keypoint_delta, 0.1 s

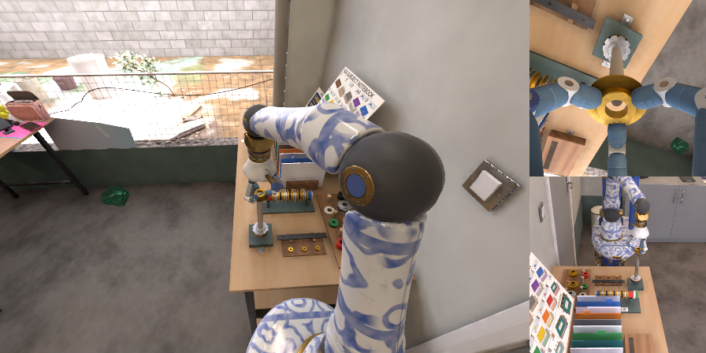R -16 489 448, -1 100 0, -100 -1 3, 30, tips 0 -24 131, 20 11 131, -20 11 131. Base. Camera 734, 0 68 74, 100 0 0

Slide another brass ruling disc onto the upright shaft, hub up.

R500501500485500502515501501t500505498i488496493m512496493
